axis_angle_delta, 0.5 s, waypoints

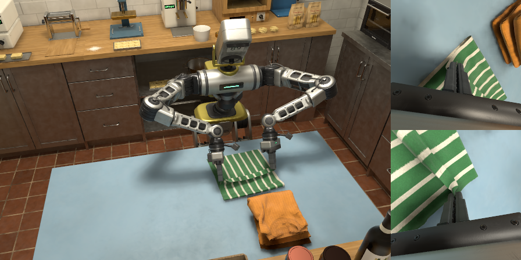R 466 -134 864, 56 0 -83, 80 -25 54, 3. L 444 113 865, 56 0 -83, 60 -69 40, 2. Base. Camera 1450 -397 1932, -78 12 -62, 18 98 -2

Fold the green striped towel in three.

right position: -1.1 -0.1 -0.9; rotation: 0.12 -0.99 0.00 1.5; gripper: 0.4
left position: -1.1 -0.1 -1.0; rotation: 0.02 -1.00 0.00 1.3; gripper: 0.3
